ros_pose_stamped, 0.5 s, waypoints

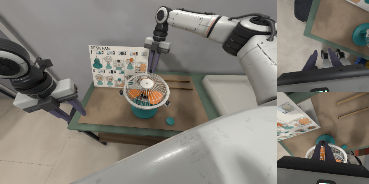R 539 -267 222, -15 20 -97, -79 -61 -1, 15. L 386 157 221, 0 0 -100, 7 -100 0, 49. Base. Head -21 51. Camera 139 -26 579, 59 -23 -78, -36 -93 0
right_pose: {position: {x: 0.5393, y: -0.2669, z: 0.2224}, orientation: {x: -0.892, y: 0.435, z: 0.110, w: 0.057}}
right_gripper: {position: 0.0155}
left_pose: {position: {x: 0.3859, y: 0.1565, z: 0.2212}, orientation: {x: 0.999, y: 0.036, z: 0.002, w: 0.000}}
left_gripper: {position: 0.0486}
base: {forward: 0.0000, left: 0.0000, turn_left: 0.000}
head: {pan: -0.367, tilt: 0.895}

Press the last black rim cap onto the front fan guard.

right_pose: {position: {x: 0.5389, y: -0.2685, z: 0.2013}, orientation: {x: -0.892, y: 0.436, z: 0.109, w: 0.053}}
right_gripper: {position: 0.0004}
left_pose: {position: {x: 0.3872, y: 0.1560, z: 0.2206}, orientation: {x: 0.999, y: 0.036, z: 0.001, w: 0.000}}
base: {forward: 0.0001, left: -0.0001, turn_left: 0.000}
